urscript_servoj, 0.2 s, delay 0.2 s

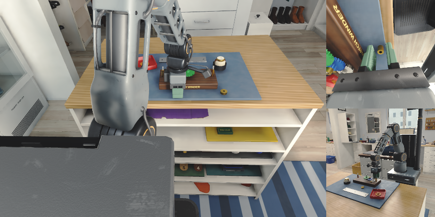R joints 20 13 129 0 38 -110, 382 -116 33, 0 0 -100, -100 -1 0, 26. Torso joints 457. Base. Camera -208 -115 503, 73 7 -68, 5 -100 -5
servoj([0.3449, 0.2290, 2.2454, 0.0008, 0.6715, -1.9238])
rq_move(185)
set_torso([0.457])
set_base([0.000, 0.000, 0.0000])

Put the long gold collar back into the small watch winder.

servoj([0.3443, 0.2420, 2.2511, 0.0007, 0.6516, -1.9230])
rq_move(250)
set_base([0.000, 0.000, -0.0001])
